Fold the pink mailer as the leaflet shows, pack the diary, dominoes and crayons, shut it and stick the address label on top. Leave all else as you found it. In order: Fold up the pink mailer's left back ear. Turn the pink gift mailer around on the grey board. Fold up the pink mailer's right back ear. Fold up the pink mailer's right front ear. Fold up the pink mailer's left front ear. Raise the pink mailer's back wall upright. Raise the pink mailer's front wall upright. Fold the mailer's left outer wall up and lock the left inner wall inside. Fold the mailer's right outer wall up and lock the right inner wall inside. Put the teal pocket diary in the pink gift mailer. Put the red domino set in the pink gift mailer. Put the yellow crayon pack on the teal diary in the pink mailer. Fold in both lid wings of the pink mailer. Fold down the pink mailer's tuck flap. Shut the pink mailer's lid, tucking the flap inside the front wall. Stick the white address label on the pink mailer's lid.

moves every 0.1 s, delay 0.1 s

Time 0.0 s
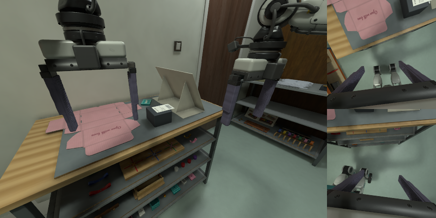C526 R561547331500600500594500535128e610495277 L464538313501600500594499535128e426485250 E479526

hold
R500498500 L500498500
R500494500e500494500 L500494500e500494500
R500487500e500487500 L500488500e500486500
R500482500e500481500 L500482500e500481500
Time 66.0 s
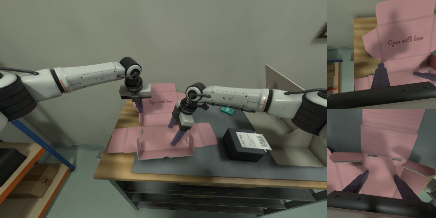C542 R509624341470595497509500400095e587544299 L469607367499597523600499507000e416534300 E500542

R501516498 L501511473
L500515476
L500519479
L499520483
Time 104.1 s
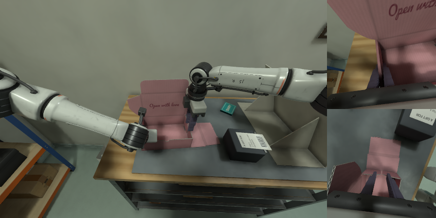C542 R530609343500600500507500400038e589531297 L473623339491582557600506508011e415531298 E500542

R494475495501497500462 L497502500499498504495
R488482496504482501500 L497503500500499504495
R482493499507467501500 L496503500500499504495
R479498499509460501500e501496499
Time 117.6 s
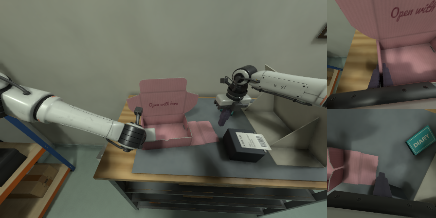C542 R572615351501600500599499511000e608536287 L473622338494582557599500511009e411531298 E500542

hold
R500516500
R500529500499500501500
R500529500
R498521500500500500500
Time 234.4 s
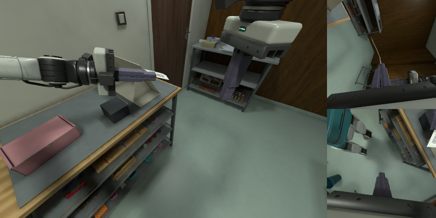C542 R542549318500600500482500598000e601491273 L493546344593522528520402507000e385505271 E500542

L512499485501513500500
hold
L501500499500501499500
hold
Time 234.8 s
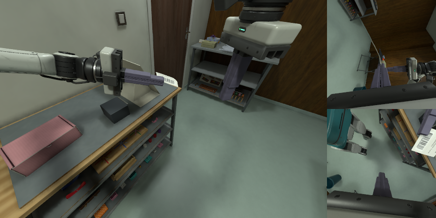C542 R542549318500600500482500598000e601491273 L499546337597522509522402502000e391504276 E500542

L500500500
hold
hold
B502500504
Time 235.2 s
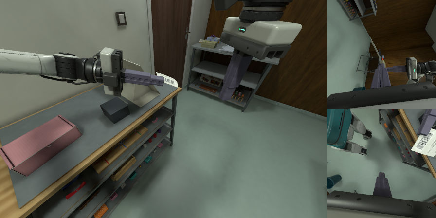C542 R542549318500600500482500598000e601491273 L499546337597521509521402502000e390504276 E500542

B509500517
B518501534
R498501502 L498501502 B526501549
B531501560
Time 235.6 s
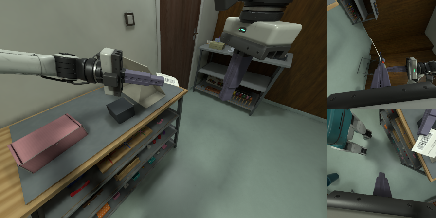C542 R542549318500600500482500598000e602491270 L499546337597521509521402501000e391504277 E500542

R499500501 B534502566
L499500500 B534502565
B531502559
L500500500 B525501548
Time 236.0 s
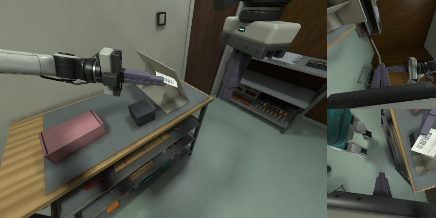C542 R541549318500600500482500598000e602491269 L498546337597521509521402502000e392504276 E500542

B516501533
L502499498 B507500515
R501499498 B502500508
R502499498 B503500514
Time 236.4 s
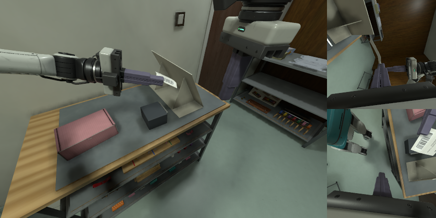C542 R542549318500600500482500598000e601491273 L499546337597521509521402502000e390504276 E500542

L501500500 B507500527
R498501502 L498501502 B511501540
B514501551
B516501560
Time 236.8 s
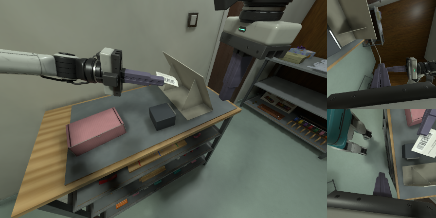C542 R542549318500600500482500598000e602491270 L499546337597521509521402502000e391504277 E500542

R499500500 B518501567
B519501572
L499500500 B520501575
B520501576
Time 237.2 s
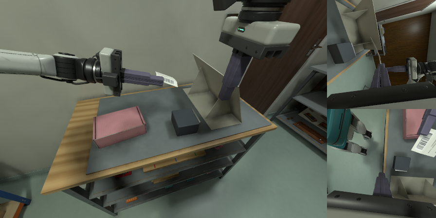C542 R541549318500600500482500598000e602491269 L499546337597521509521402502000e392504278 E500542

B520501575
B519501571
B517501565
B515501558
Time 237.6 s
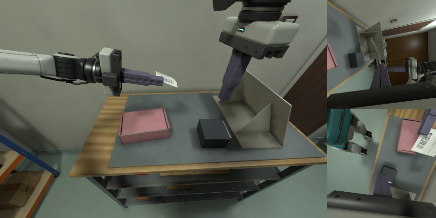C542 R541549318500600500482500598000e602491270 L498546337597521509521402502000e392504277 E500542

B513501548
B510501537
L501500500 B506500525
R501499499 L502500499 B503500513
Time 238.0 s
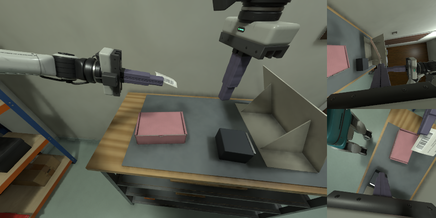C542 R541549318500600500482500598000e601491272 L498546337597521509521402502000e391504276 E500542

R502499498 L503499499
hold
L500500500
hold
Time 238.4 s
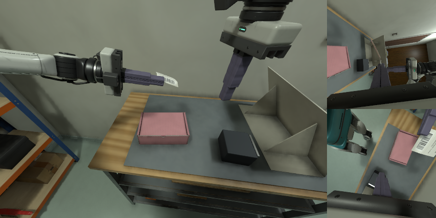C542 R542549318500600500482500598000e601491273 L499546337597521509521402502000e390504276 E500542

hold
hold
R498503502 L500503500
R489515512500502504500 L500520500
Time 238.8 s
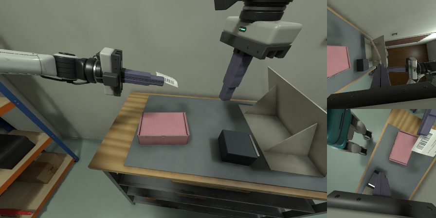C542 R542549318500600500482500598000e601491273 L499546337597521509521402502000e390504276 E500542

R479529523499504507500 L501539501
R474536528499504509500 L501549502
R473537529500504509500 L501550502
R474536528500505509500 L501548501
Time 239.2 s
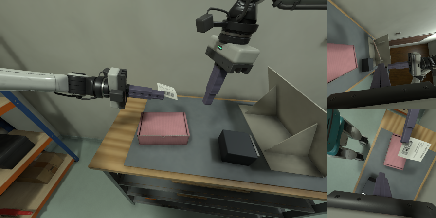C542 R533561327490599499487500599000e598496279 L499563338597521509521402502000e390512280 E500542

R473536528500505510500 L501547500
R473536529500504510500 L501544501
R474535528500504509500 L501537501
R476531526500504508500 L500527500500499500500
